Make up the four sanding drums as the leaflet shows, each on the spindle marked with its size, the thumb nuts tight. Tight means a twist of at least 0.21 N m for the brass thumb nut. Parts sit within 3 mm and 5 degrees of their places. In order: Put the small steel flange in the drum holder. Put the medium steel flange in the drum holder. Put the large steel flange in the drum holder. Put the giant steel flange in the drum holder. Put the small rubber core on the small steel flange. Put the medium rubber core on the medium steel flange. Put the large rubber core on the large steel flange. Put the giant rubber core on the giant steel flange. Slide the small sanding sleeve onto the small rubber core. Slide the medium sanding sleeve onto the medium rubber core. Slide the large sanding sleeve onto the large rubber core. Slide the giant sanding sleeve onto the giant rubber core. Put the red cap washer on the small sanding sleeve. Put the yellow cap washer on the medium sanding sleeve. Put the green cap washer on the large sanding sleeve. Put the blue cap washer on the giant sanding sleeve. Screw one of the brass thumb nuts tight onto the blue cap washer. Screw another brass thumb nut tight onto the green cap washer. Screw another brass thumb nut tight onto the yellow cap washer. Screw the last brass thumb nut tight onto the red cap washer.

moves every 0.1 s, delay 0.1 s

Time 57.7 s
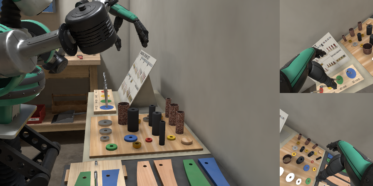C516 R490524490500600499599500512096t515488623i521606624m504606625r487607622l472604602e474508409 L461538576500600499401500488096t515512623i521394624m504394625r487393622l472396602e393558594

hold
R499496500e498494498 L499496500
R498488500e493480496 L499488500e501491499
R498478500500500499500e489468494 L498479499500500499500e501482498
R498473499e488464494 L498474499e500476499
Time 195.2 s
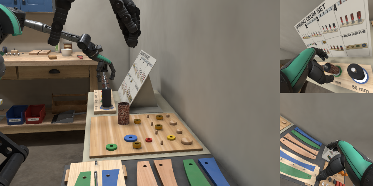C516 R483510358499600500599501512096t515488623i521606624m504606625r487607622l472604602e400508315 L458577588501600500426501433060t515491624i524415625m507415625r490460566l479461559e356505568

L511499445500502500500
L513502446
L516502446500501501500
L518503447500502501500
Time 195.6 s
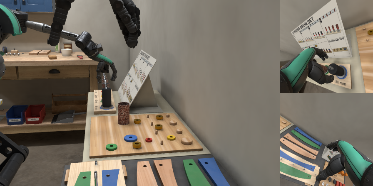C516 R483510357499600500599501512096t515488623i521606624m504606625r487607622l472604602e400508315 L462575566501600500424501435061t515491624i524415625m507415625r490460566l479461559e360508569

L522502449
L525503450
L529503452500501500500e547533492
L530505453500502500500
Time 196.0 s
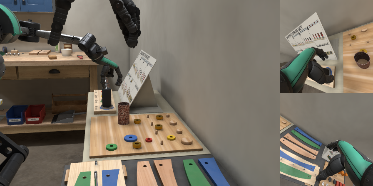C516 R483510358499600500599501512096t515488623i521606624m504606625r487607622l472604602e400508315 L470577545500600500423500436061t515491624i524415625m507415625r490460566l479461559e375521569

L530507456
L526513461500501500500
L518518474
L509519486
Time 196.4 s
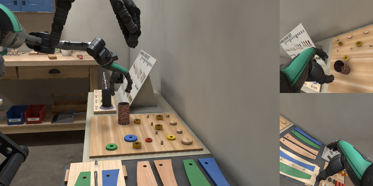C516 R483510357499600499599501512096t515488623i521606624m504606625r487607622l472604602e400508315 L482580527500600500422500437061t515491624i524415625m507415625r490460566l479461559e393533563

L502513495
hold
hold
hold
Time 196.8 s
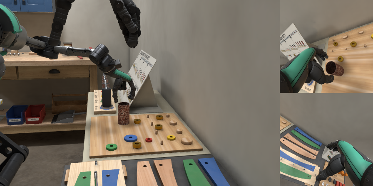C516 R483510358499600500599501512096t515488623i521606624m504606625r487607622l472604602e400508315 L484585523500600500422500437061t515491624i524415625m507415625r490460566l479461559e397536560

L501510501
L501519501t501495500i500503500m500502500r500500499
L500522500t500498500i500502500r500501500
L500517500t500495500i500505500m500505500r500500501
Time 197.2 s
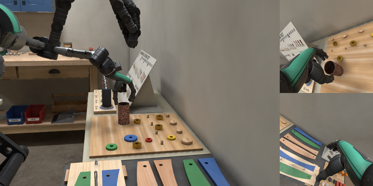C516 R483510357499600500599501512096t515488623i521606624m504606625r487607622l472604602e400508315 L485589524500600500422500437060t515491625i524416625m507415625r490460566l479461559e396537560

L500510500t500496500i500505500m500505500r500500501
L500505500t500496500i500505500m500505500
Lt500496500i500505500m500505500
L500501500t500496500i500505500m500505500
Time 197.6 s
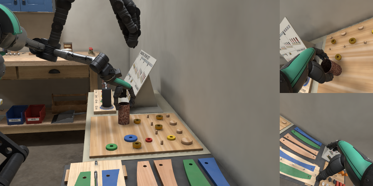C516 R483510358499600500599501512096t515488623i521606624m504606625r487607622l472604602e400508315 L484594524500600500422500437050t515486625i524421625m507420625r490460566l479461559e396539559

Lt500501500i500505500m500505500
Lt500498500i500501500m500501500
Lt501492499i500502500m500502499r500500498l500500499
Lt501485498i499503499m500503499r500500497l500500497
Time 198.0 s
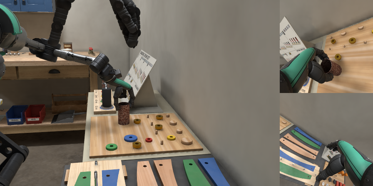C516 R483510358499600500599501512096t515488623i521606624m504606625r487607622l472604602e400508315 L484595524500600500422500437046t515486625i524425625m507425625r490460566l479461559e396539559

Lt501485498i499505499m499505499l501500497
L500498500t501486498i499507499m499507499r500500497
L500496500i500508499r500500497l501499497
L500493500m500507498
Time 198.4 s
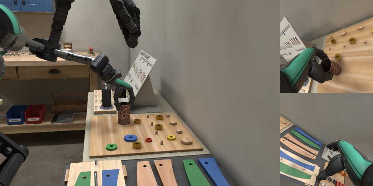C516 R483510357499600500599501512096t515488623i521606624m504606625r487607622l472604602e400508315 L484595524500600500422500437044t515483624i523424625m506424625r490460564l479461557e396539559

L500491500r500500497
L500488500t500486498r500500497l500500498
L499485501
L497480504i499507499r500499497l500499498e498489505
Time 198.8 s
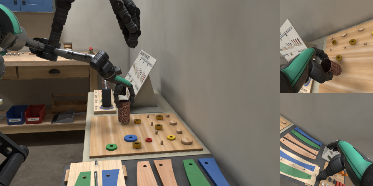C516 R483510358499600500599501512096t515488623i521606624m504606625r487607622l472604602e400508315 L485591524500600500422500437043t515483624i524425625m506425625r490460560l479460554e396538560

L495475508
L490470519
L485468529
L481468538r499499499l500499499
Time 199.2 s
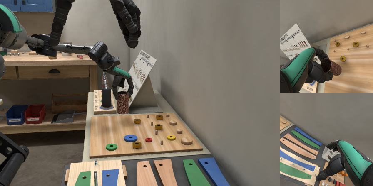C516 R483510357499600500599501512096t515488623i521606624m504606625r487607622l472604602e400508315 L483581527500600500422500437043t515483624i524425625m506425625r491459557l479459552e393533563

L479470541
L478471541
L478472542499499501500r500498499
L478474542
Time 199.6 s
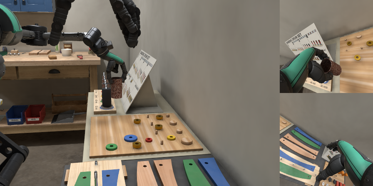C516 R483510358499600500599501512096t515488623i521606624m504606625r487607622l472604602e400508315 L475569543501600500422501437043t515483624i524425625m506425625r490458556l478458551e379522568

L478475543
L478478543
L480483541
L484496531
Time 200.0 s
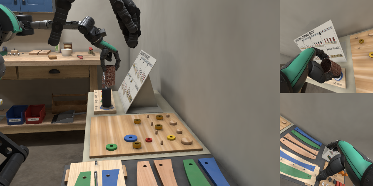C516 R483510358499600500599501512096t515488623i521606624m504606625r487607622l472604602e400508315 L466558561500600500422500437043t515483624i524425625m506425625r490457556l478458551e363510569

L490507520
L495509509
L499503503
hold
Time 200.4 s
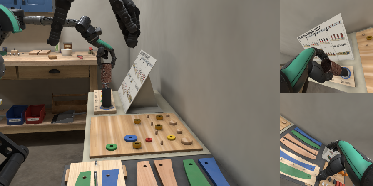C516 R483510358499600500599501512096t515488623i521606624m504606625r487607622l472604602e400508315 L461559570500600500422500437043t515483624i524425625m506425625r490457556l478458551e357505568

hold
hold
L500502500
L500505500
L500506499
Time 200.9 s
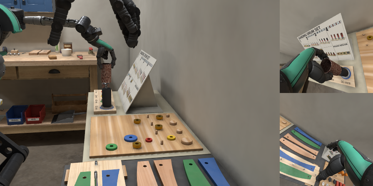C516 R483510358499600500599501512096t515488623i521606624m504606625r487607622l472604602e400508315 L461559570500600500422500437043t515483624i524425625m506425625r490457556l478458551e357505568

L500506499501500499500
L499505499
L499505500
L499505500
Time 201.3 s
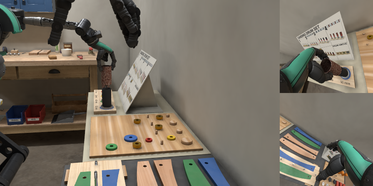C516 R483510358499600500599501512096t515488623i521606624m504606625r487607622l472604602e400508315 L461562570501600501422501437043t515483624i524425625m506425625r490457556l478458551e357505568

L500506500500500499500
L500506499
L499506499
L499506499
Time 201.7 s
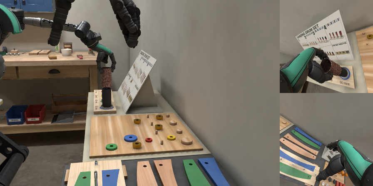C516 R483510358499600500599501512096t515488623i521606624m504606625r487607622l472604602e400508315 L461564570502600501422502437043t515483624i524425625m506425625r490457556l478458551e356505568

L500505500
L500505500
L500504500501500500500
L500504500
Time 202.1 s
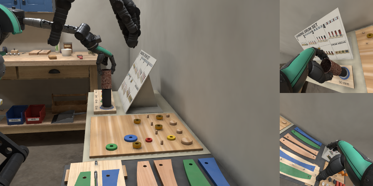C516 R483510358499600500599501512096t515488623i521606624m504606625r487607622l472604602e400508315 L461566570502600501423502437043t515483624i524425625m506425625r490457556l478458551e357505568

L500504500
L500505500
L500505500
L500504500
